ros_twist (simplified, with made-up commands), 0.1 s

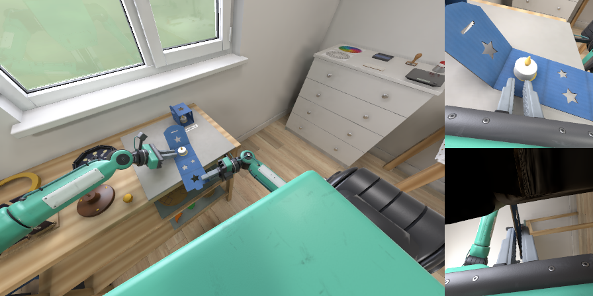R 419 -121 10, 3 100 0, 0 0 -100, 10. L 599 -45 25, 13 -84 -52, -99 -16 1, 14. Base. Camera 120 -38 569, 56 -32 -77, -49 -87 0

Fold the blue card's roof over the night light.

right_twist: {linear: {x: 0.004, y: -0.002, z: 0.018}, angular: {x: 0.00, y: 0.17, z: -0.01}}
right_gripper: {position: 0.006}
left_twist: {linear: {x: 0.000, y: 0.000, z: 0.000}, angular: {x: 0.00, y: 0.00, z: 0.00}}
left_gripper: {position: 0.014}
cmd_vel: {linear: {x: 0.000, y: 0.000}, angular: {z: 0.00}}
